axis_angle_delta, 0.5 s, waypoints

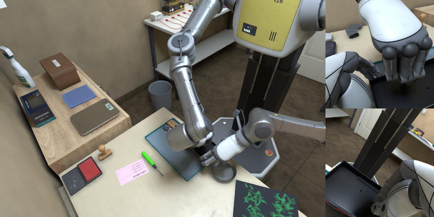R 534 74 76, -11 -6 -99, -99 0 11, 0, tips 18 45 134, 18 59 134, 7 49 67, -11 47 60. L 521 128 59, -4 -46 -89, -100 -1 4, 82, tips 11 -2 134, 26 -100 136, 7 -101 135, -11 -47 60. Base. Camera 919 392 777, -40 -59 -70, -77 63 -8

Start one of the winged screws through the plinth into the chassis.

right position: 0.0 0.0 -0.4; rotation: -0.62 0.68 0.38 0.2; thumb: -0.1 1.0 -0.4; index: 0.1 -1.0 -0.3; middle: 0.0 0.0 0.0; ring: 0.0 0.0 0.0
left position: 0.0 0.0 0.0; rotation: 0.80 -0.14 0.59 0.8; gripper: 6.7; thumb: 0.0 -3.2 -0.2; index: -0.1 1.5 0.1; middle: 0.0 1.5 -0.1; ring: 0.0 0.1 0.0
base: 0.0 0.0 0.0
